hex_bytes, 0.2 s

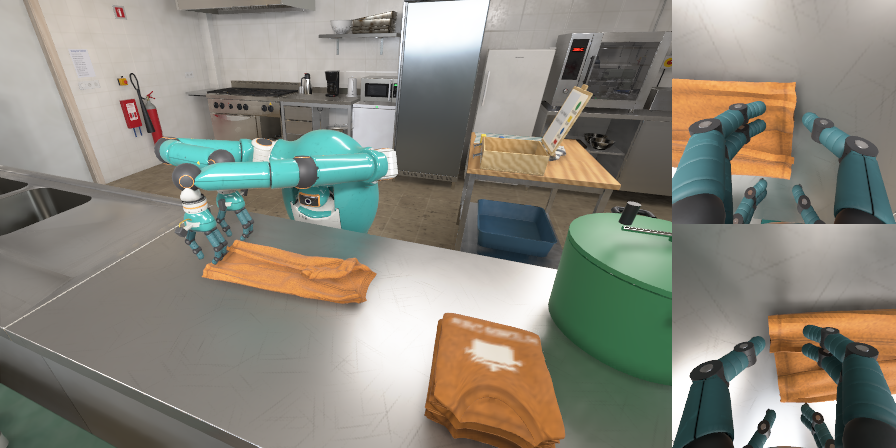R -320 520 893, 3 100 -1, 94 -4 -33, 41, tips 0 -30 146, 12 29 147, -12 28 147. L -365 519 764, 3 100 -2, -94 4 33, 40, tips 0 29 146, 12 -28 146, -12 -28 147. Base. Camera 576, 0 48 88, 100 1 0

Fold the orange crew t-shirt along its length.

7F87FD8B17D7817802AC680080080080080080080080080080D7FF8BF8187FF801AE2800800800800800800800800800800800800
